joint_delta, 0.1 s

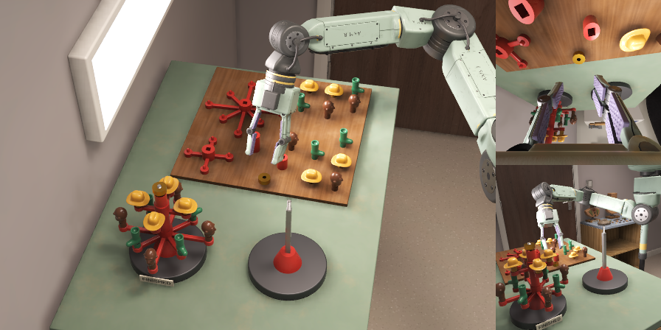R joints 60 103 -81 98 -51 75 130, 733 43 106, 3 53 -85, -100 5 0, 52. Torso joints 618. Base. Camera 300 1208 1320, 26 -65 -71, -93 -36 -2

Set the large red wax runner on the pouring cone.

R544527479478481451591500 B500500500
